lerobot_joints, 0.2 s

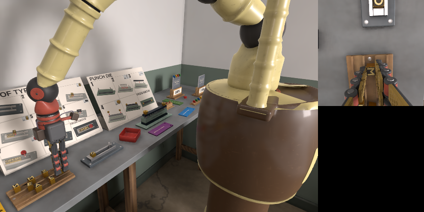R joints -47 56 18 72 0 33 -44, 496 503 891, 0 1 -100, -100 -2 0, 16. Torso joints 417. Base. Camera -107 710 1332, 57 -73 -36, -78 -62 2
{"j1.pos": -47.1, "j2.pos": 56.1, "j3.pos": 18.0, "j4.pos": 72.1, "j5.pos": 0.4, "j6.pos": 33.1, "j7.pos": -44.4, "grip.pos": 12, "t1.pos": 417.1, "forward.pos": 0.0, "left.pos": 0.0, "turn_left.pos": 0.0}

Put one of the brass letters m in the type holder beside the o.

{"j1.pos": -47.1, "j2.pos": 55.4, "j3.pos": 18.1, "j4.pos": 72.7, "j5.pos": 0.4, "j6.pos": 33.0, "j7.pos": -44.4, "grip.pos": 8, "t1.pos": 417.1, "forward.pos": 0.2, "left.pos": -0.1, "turn_left.pos": 0.0}
